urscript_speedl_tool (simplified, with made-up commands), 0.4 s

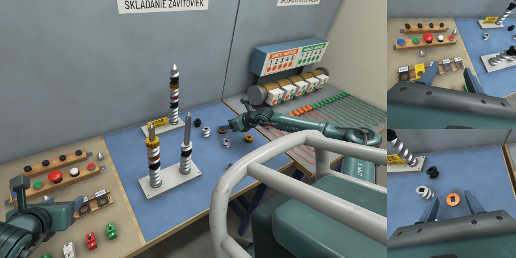R 195 597 751, -54 65 53, 70 0 72, 62. L -294 507 284, -9 66 75, 99 -1 12, 62. Base. Camera 651, 5 64 76, 100 -7 0

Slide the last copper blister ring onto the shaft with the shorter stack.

right: speedl(in_tool([-0.039, -0.001, 0.068, 0.00, 0.00, 0.00]), a=5)
right: rq_move(112)
left: speedl(in_tool([0.000, 0.000, 0.000, 0.00, 0.00, 0.00]), a=5)
left: rq_move(112)
set_base([0.000, 0.000, 0.000])
